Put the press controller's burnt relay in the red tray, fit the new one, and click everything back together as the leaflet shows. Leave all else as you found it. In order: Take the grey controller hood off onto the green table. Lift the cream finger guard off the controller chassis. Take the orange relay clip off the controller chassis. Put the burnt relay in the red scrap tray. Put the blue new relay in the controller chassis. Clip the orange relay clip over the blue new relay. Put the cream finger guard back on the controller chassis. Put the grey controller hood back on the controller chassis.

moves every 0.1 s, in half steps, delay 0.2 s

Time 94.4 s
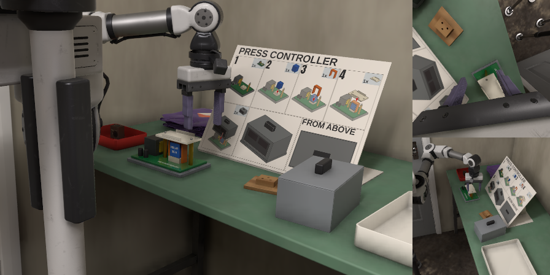C516 R508571517500600500413500450067e418528526

R586496433500552498500
R586498433500552498500
R588500433500550500500
R588500433500550500500
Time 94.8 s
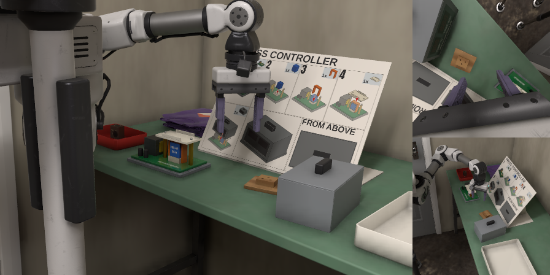C516 R529570500500600500400500492067e441527530

R586500433498552498500
R586500433498552498500
R586502435500550500500
R581502438500548500500
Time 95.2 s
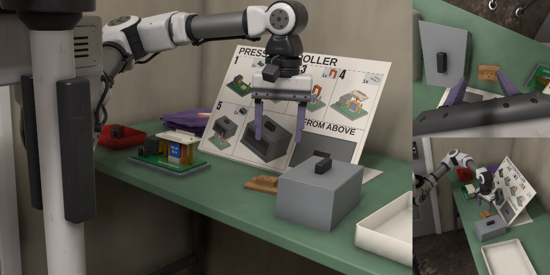C516 R545570487500600500403500526067e465528529

R565504450500538498500
R545504464500526498500
R523502481500514498500
hold
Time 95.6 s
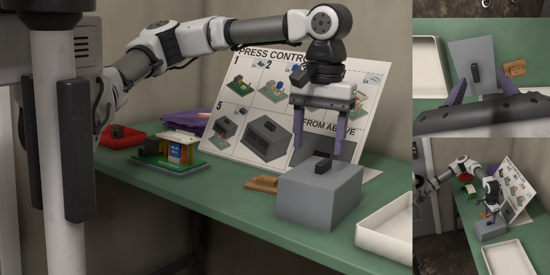C516 R560571475500600500416500554067e483529523

hold
R500500500500500500500
R500504500500500500468
R500520502
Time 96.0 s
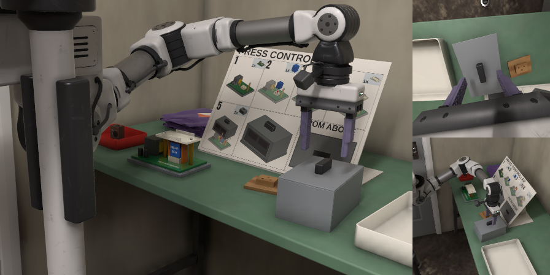C516 R561571475500600500416500555067e483529523

R500536502
R500538500
R500528500
R500514502
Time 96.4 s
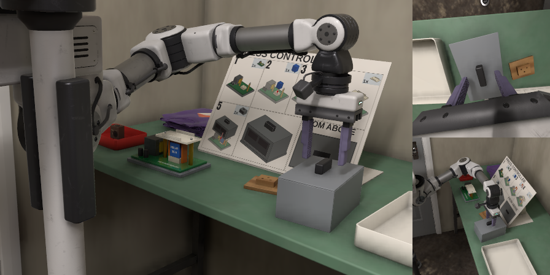C516 R560577475500600500416500555044e483532524

hold
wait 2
R500500498500500500465
hold
R500500500
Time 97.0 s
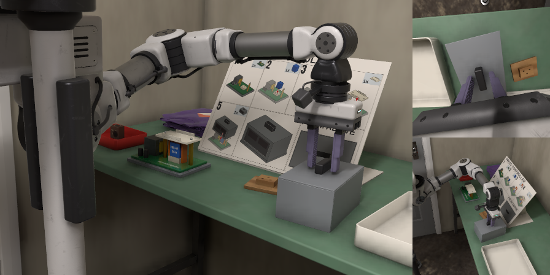C516 R560579475500600500416500555035e483532524

hold
hold
hold
hold
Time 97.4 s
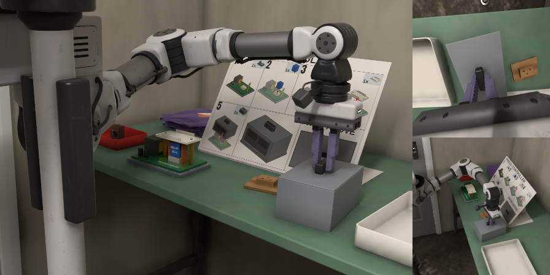C516 R560579475500600500416500555015e483532524

hold
R500486500
R497470504500498500500
R486448510500494500500
R473432521500486500500
R455428534500474500500
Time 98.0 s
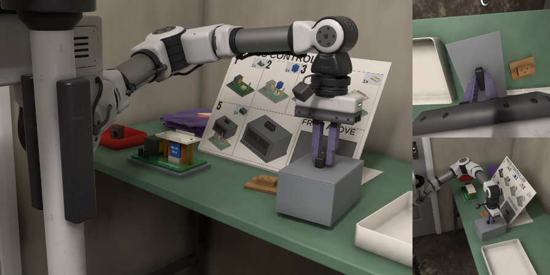C516 R559573476500600500415500553015e482530524

R437436548500466500500
R426450557500460500500
R421462560500458502500
R421472562500456502500
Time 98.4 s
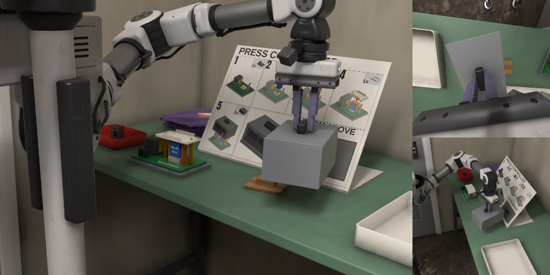C516 R545559488501600500404501527015e467523526

R419478564500454500500
R414482565500454500500
R414484565500454502500
R416490565500454502500
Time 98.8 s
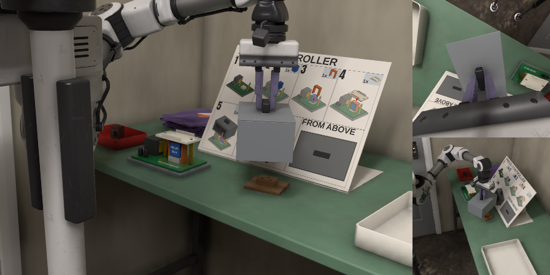C516 R527554502501600500400501494015e445521528

R417492563500454500500
R416494565500454500500
R416496565500452502500
R416498565500452502500
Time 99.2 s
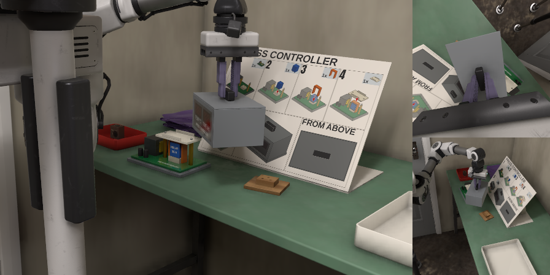C516 R511553514501600500407500464015e424522526

R416500565502454500500
R419502564502456500500
R423506558500458500500e434500465
R441514546500466500500e446490464
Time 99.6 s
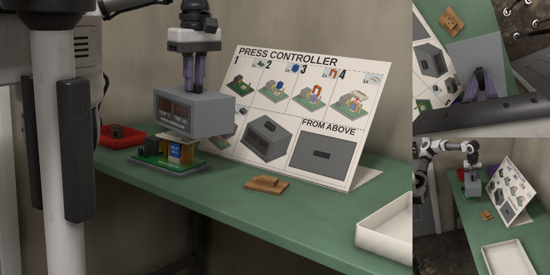C516 R493553528500600500425500434015e407524519

R461516531500478500500e462478467
R482512516500490500500e483482479
hold
hold
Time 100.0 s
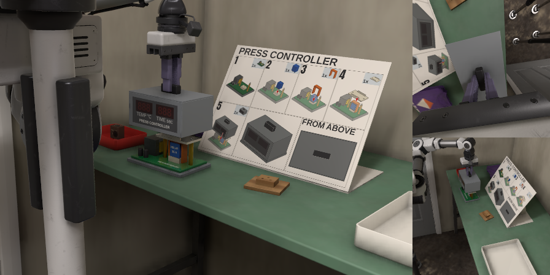C516 R484556536500600500438500421015e398521513

hold
R500522498
R500546500
R500560500
R500562500
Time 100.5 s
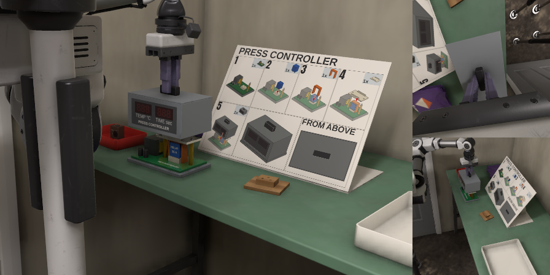C516 R484559536500600500438500421015e397523513

R500558500
R500548500
R500532500
R500520500
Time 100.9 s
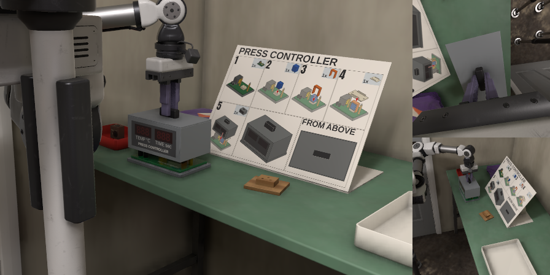C516 R484574536500600500438500421015e396529515

R500514500
R500512500
R500518500
R500524500
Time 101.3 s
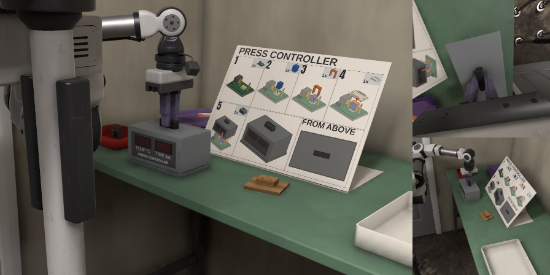C516 R484576536500600500438500421015e396530515

R500524500
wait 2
R500512500
R500502500
R500498500
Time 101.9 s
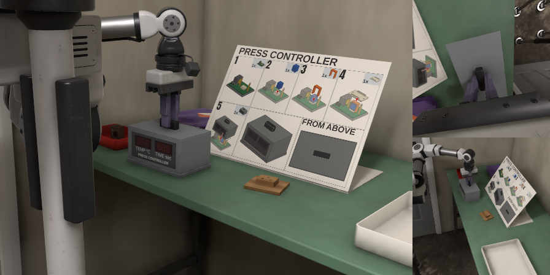C516 R484576536500600501438500421015e396530515

R500494500
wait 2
R500498500500498500516
R500500500
hold
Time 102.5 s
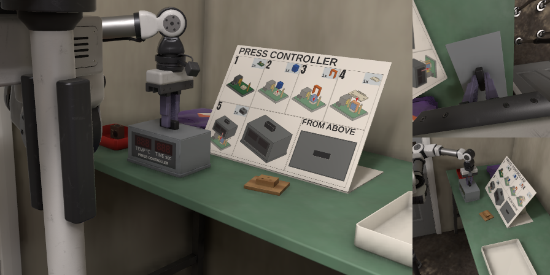C516 R484576536500600500438500421015e396530515

hold
hold
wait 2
R500480500500500500540
R500456498500500500540
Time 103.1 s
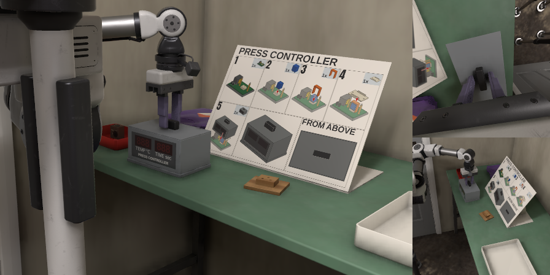C516 R484576536500600500439500421031e396530515

R497438490500500500540
R491432479500500500540
R481436459500500500540
R474446440500500500540
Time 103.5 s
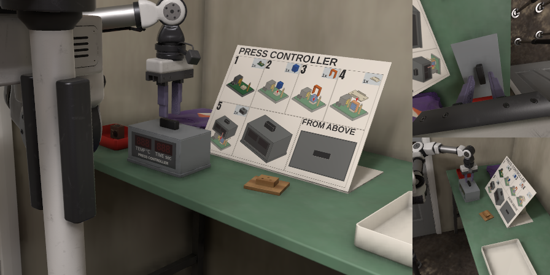C516 R483564534500600501439501421050e396524513

R472462427500500502540
R472476426498500502536
R474486438
R480494455
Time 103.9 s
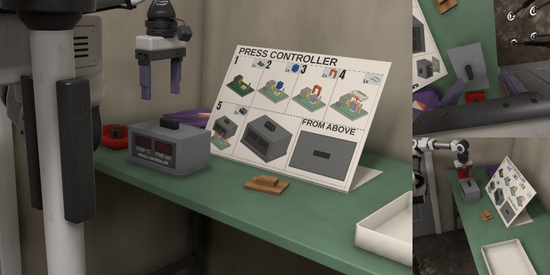C516 R478556521500600501439501421095e390520506

R491498477e488494486
R497500492
hold
hold
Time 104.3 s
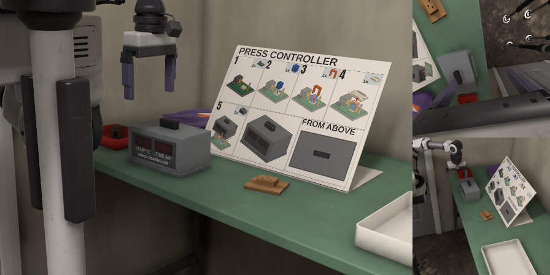C516 R475554513500600500439500421110e387519503

hold
hold
hold
hold
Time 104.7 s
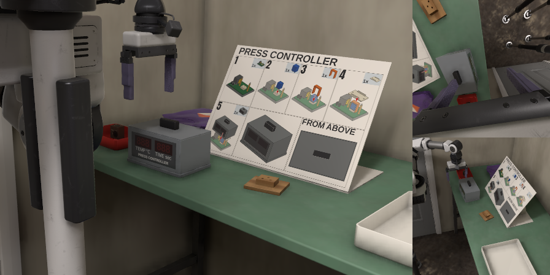C516 R475554513500600500439500421110e387519503

hold
hold
hold
hold
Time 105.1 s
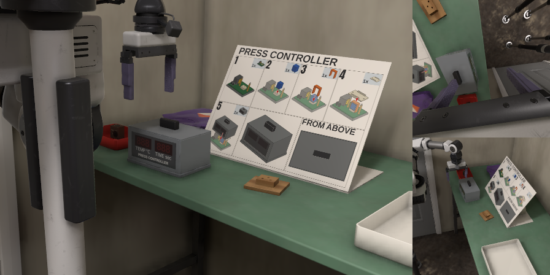C516 R475554513500600500439500421110e387519503

done
